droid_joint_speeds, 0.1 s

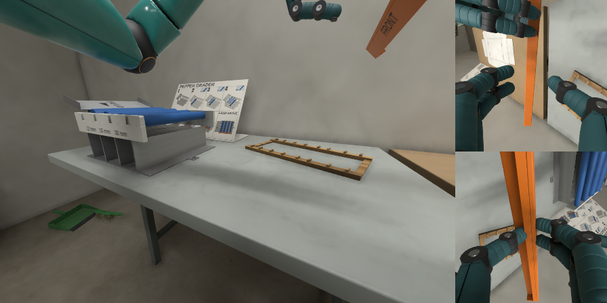R joints 101 54 -28 128 92 -85 10, 412 8 1031, 21 64 -74, 0 76 66, 8, tips 0 -13 145, 12 12 146, -12 12 146. L joints 96 60 -21 105 113 -87 -20, 478 63 1071, 0 -74 -67, 2 67 -74, 40, tips 0 29 146, 12 -28 147, -12 -28 147. Torso joints 352. Base. Head 34 17. Camera 168 53 918, 79 54 -30, 56 -83 0

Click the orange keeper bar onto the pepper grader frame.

[0.00, 0.00, 0.00, 0.00, 0.00, 0.00, 0.00, 1.00, 0.000, 0.000, 0.000, 0.000, 0.000, 0.000, 0.000, 0.000, 0.000, -0.05, -0.08, -0.08, 0.13, -0.13, 0.13, 0.09, 0.68, 0.000, 0.000, 0.000, 0.000, 0.000, 0.000, 0.000, 0.000, 0.000, 0.000, 0.000, 0.000, 0.00, 0.00, 0.00]
